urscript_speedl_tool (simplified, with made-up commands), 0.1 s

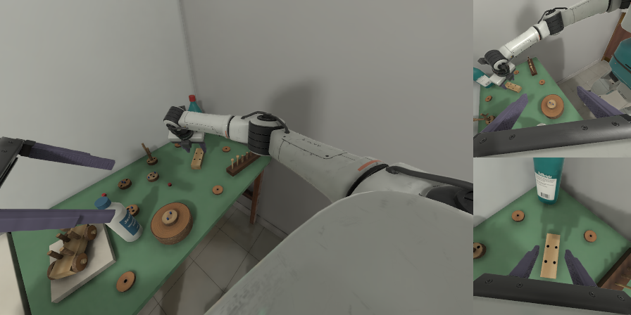R -191 473 583, 1 88 47, 100 0 -2, 67. L -259 251 194, 64 67 38, 48 4 -87, 128. Base. Head -38 42. Camera 1264, 0 67 74, 100 0 0

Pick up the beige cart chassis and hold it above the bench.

right: speedl(in_tool([-0.027, 0.000, 0.054, 0.00, 0.00, 0.00]), a=5)
right: rq_move(122)
left: speedl(in_tool([0.000, 0.000, 0.000, 0.00, 0.00, 0.00]), a=5)
left: rq_move(0)
set_base([0.000, 0.000, 0.00])
set_head([0.00, 0.00])
